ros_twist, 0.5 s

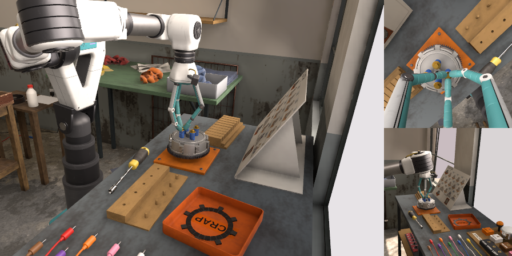R 474 -30 113, 0 0 -100, -95 -31 0, 6, tips 0 -9 198, 9 4 199, -9 5 199. Base. Camera 848 -803 482, -37 84 -40, 91 42 4

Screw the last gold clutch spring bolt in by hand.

twist: {linear: {x: 0.000, y: 0.000, z: 0.000}, angular: {x: 0.00, y: 0.00, z: -2.24}}
gripper: {position: 0.000}
thumb: {thumb_x: 0.000, thumb_y: 0.002, thumb_z: 0.000}
index: {index_x: -0.004, index_y: -0.004, index_z: -0.004}
middle: {middle_x: 0.004, middle_y: -0.004, middle_z: -0.004}
cmd_vel: {linear: {x: 0.000, y: 0.000}, angular: {z: 0.000}}
